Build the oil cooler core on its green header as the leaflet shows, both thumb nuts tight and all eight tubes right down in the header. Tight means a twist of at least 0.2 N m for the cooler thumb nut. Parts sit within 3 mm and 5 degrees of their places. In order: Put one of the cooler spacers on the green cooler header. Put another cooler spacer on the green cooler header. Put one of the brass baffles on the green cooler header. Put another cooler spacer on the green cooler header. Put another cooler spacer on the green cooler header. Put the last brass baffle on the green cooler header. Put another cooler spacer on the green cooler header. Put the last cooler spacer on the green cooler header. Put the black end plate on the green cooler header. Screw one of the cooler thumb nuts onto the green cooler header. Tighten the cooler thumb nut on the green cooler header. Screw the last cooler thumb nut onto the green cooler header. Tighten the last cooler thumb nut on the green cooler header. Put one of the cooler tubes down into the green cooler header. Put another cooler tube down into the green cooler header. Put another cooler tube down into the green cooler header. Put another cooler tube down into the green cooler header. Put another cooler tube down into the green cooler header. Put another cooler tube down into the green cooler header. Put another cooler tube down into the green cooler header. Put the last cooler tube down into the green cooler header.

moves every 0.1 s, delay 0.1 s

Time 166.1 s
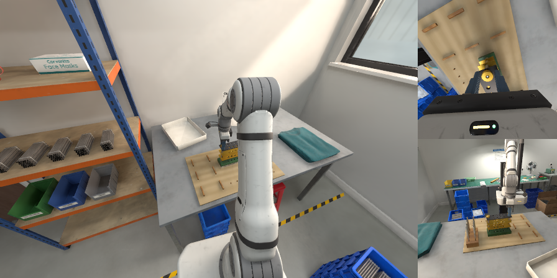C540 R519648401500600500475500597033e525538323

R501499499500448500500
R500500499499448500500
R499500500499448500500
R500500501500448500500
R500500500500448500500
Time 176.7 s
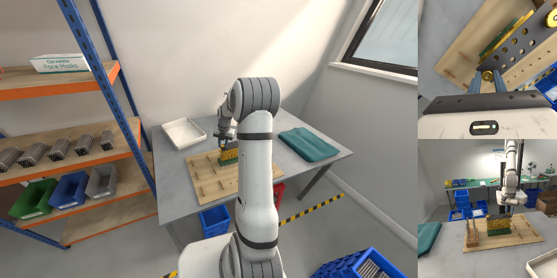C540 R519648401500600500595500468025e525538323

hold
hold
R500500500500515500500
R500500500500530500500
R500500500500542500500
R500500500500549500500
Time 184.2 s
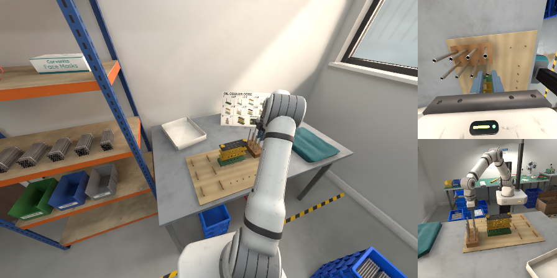C540 R581649419500600500536500407019e553554337

R500510500
R500504499
hold
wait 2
R500500500500500500481
hold
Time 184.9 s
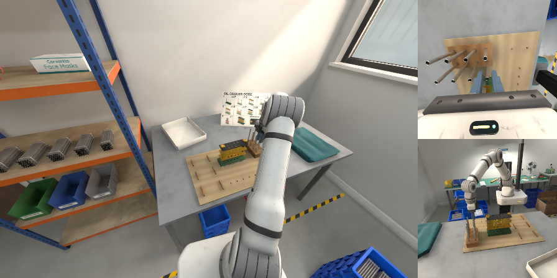C540 R581652418501600500536499407019e553555338

hold
hold
hold
hold
R500496500
R500490500
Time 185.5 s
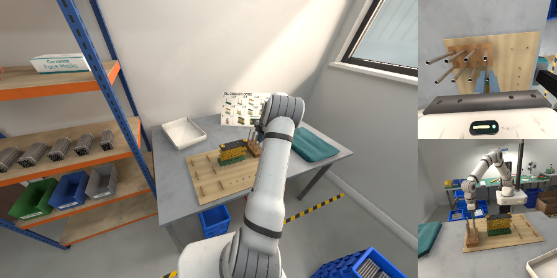C540 R581651418500600500536499407008e553555338

R500481500
R500472499
R500463499
R499455499
R495451498
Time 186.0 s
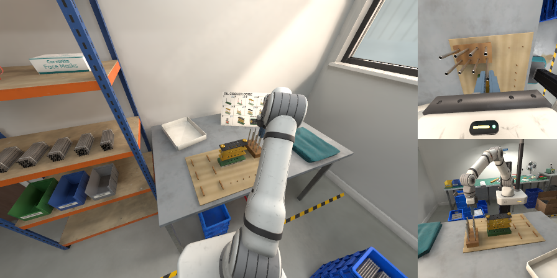C540 R581637418501600500536499407008e551550334

R490451497
R484455494
R476460492
R467467489
R460477486
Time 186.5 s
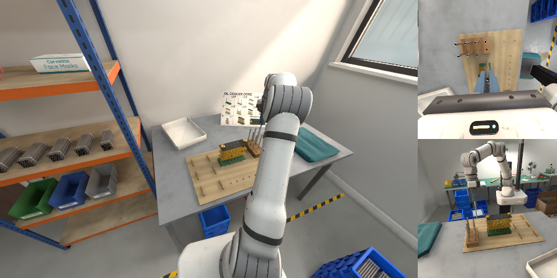C540 R572613416501600500536500407008e545541326

R456487485
R454494484
R453499484
R453501484
R455503484
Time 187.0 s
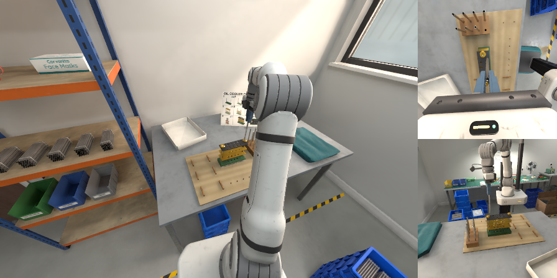C540 R547608407501600500536499407008e534533315

R460506486
R469507489
R481508494
R491507497
R497503499
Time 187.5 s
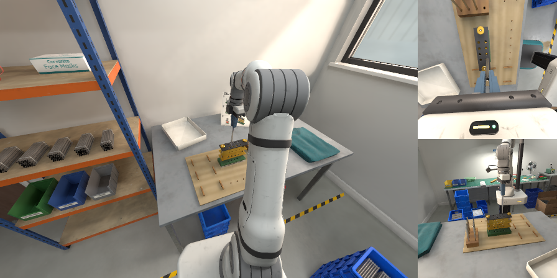C540 R531612401501600500536499407008e529531311

hold
hold
hold
R500502500
R500505500
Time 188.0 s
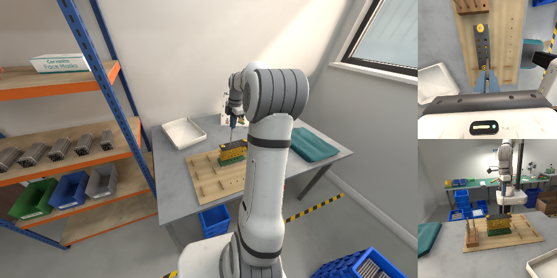C540 R530613401500600499536499407008e529531311

R500507500
R500509500
R500513499
R501518499
R501525500
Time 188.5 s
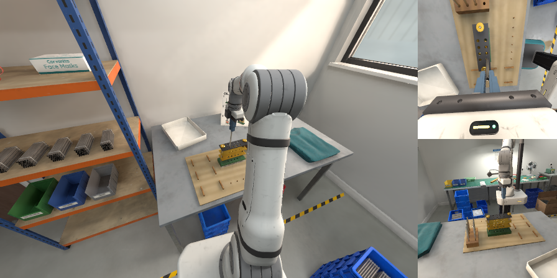C540 R530619401500600500536500407008e529532312

R500531500
R500534500
R500534499
R500533499
R500533499
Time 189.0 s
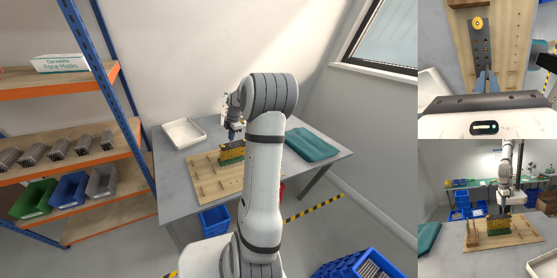C540 R530637401500600500536500407008e529535318

R500527500
R500521500
R500515499
R500510499
R500505499
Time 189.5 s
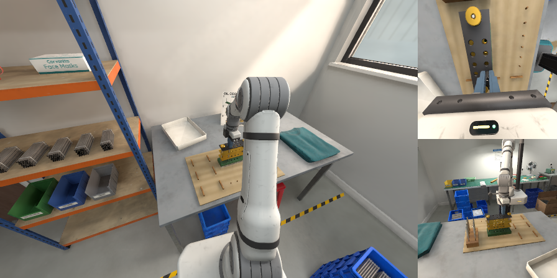C540 R530648401500600500536500407008e529538323

hold
hold
R500500500500500500500
hold
hold
hold
R500500500500500500512
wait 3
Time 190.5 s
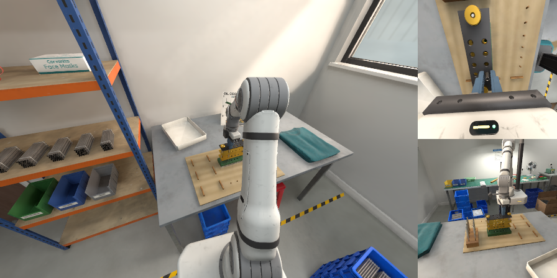C540 R530648401500600500536500407020e529538323

R500497500
R500491500
R502485500
R505483501
R511484506
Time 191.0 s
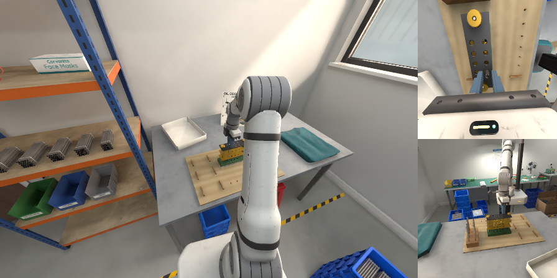C540 R531643402500600500536500407020e529537321

R522488512
R534492518
R543495523
R547497525
R547500526
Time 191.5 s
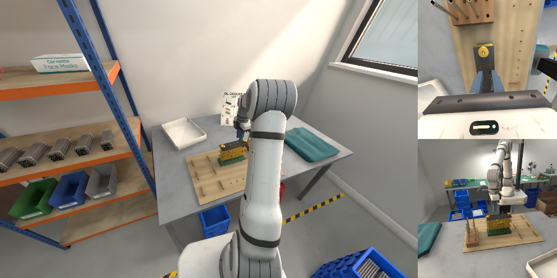C540 R550638412500600500536500407020e537542327

R547501526
R548504526
R545507524
R537512520
R526517514
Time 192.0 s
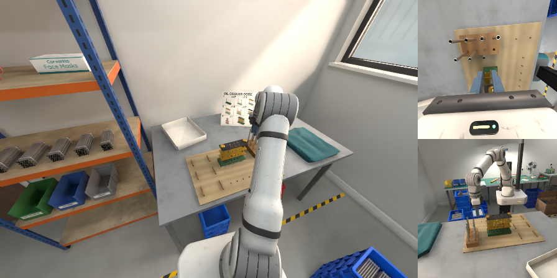C540 R574642425500600500536500407020e549555339

R514520507
R505520503
R501517501
R500512500
hold
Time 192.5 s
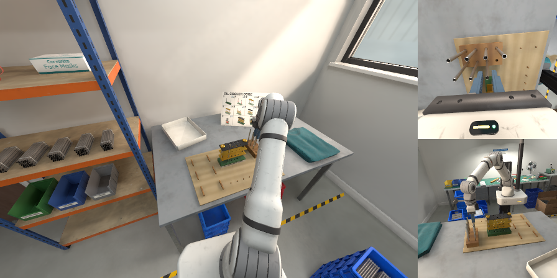C540 R578652427500600500536500407020e552560343

R500501499
hold
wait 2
R500499500500500500481
hold
hold
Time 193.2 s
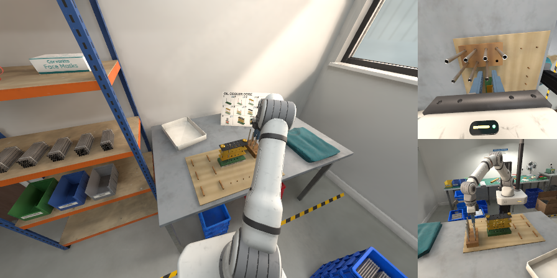C540 R578651427500600500536500407018e552560343

hold
hold
hold
hold
R500495499
R500489500
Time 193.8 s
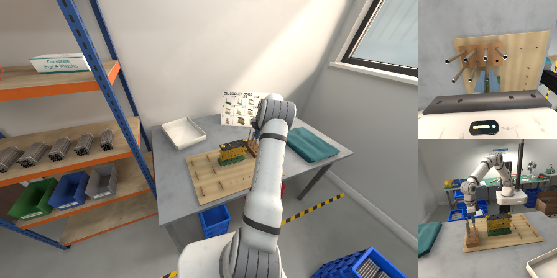C540 R578651427500600500536500407008e552560343

R500478500
R500469500
R499459499
R498453499
R494451498
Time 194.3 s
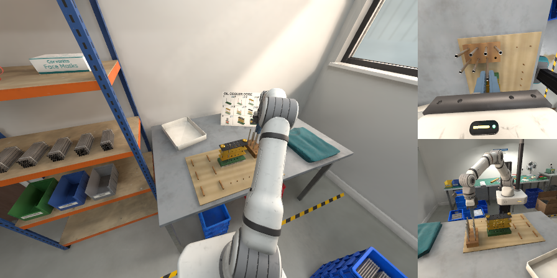C540 R578635427501600500536500407008e550555339

R489452495
R481456492
R473462490
R465471487
R459480484
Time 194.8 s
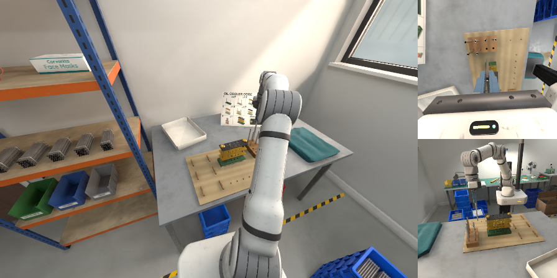C540 R568612423501600500536500407008e544546332

R456488482
R454495482
R454500483
R454503482
R457504483
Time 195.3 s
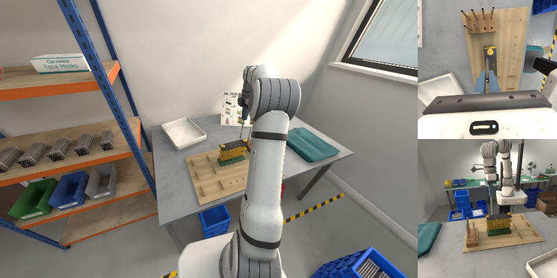C540 R543608414501600500536500407008e533536321

R462506485
R473507490
R485507494
R494506497
hold
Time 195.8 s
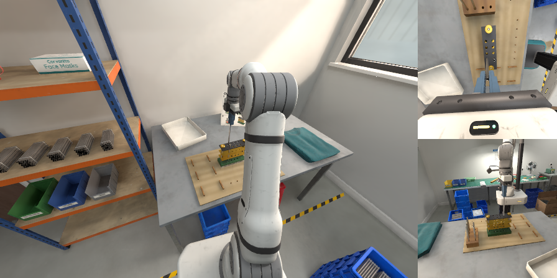C540 R528612408501600500536500407008e528534316

R499500500
hold
hold
R501501500
R501504500
R500507500
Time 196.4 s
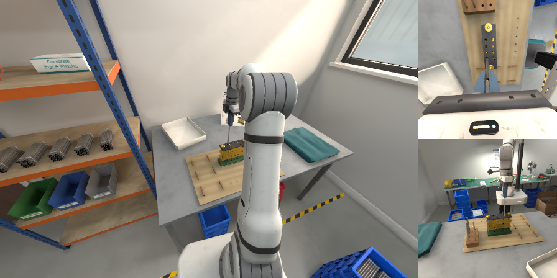C540 R528613408500600500536500407008e528534317

R500508500
R500512499
R500517499
R500524500499500501500
R500530500
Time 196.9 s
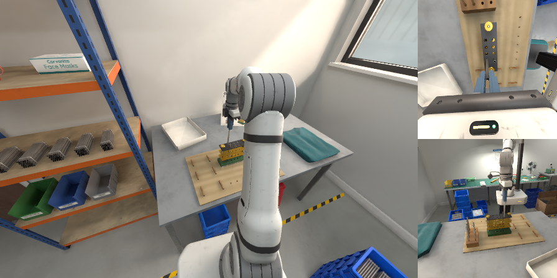C540 R528621408500600500536500407008e528535319

R500534500
R500534499
R500533499
R500533499
R500529499
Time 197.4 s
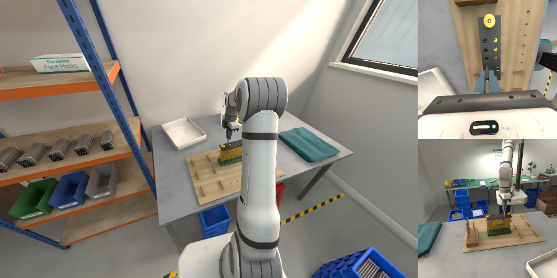C540 R528642408500600500536500407008e528539324

R500522499
R500515499
R500511499
R500507499
hold
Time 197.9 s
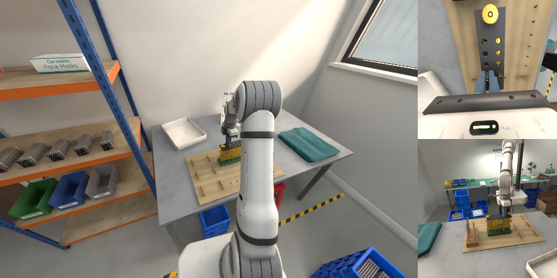C540 R528648408500600500536500407008e528541328

hold
R500500500500500500500
hold
hold
hold
R500500500500500500512
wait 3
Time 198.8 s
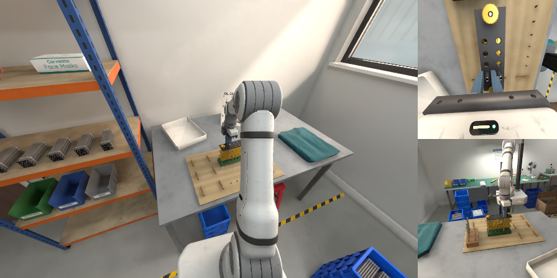C540 R528648408500600500536500407020e528541328

R500498500
R500492499
R500487500
R503484501
R509484505
